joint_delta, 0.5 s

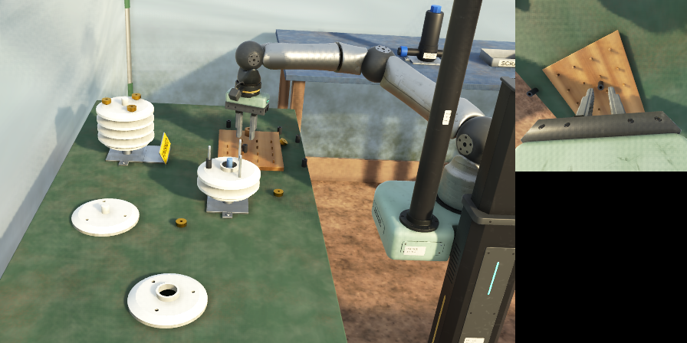R joints -25 79 91 81 -79 93 -54, 301 545 68, 0 0 -100, 34 94 0, 26. Torso joints 495. Base. Camera -1235 608 774, 88 -6 -47, -3 -100 6

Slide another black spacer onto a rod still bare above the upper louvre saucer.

R503516480510488476504500 T499 B500500500
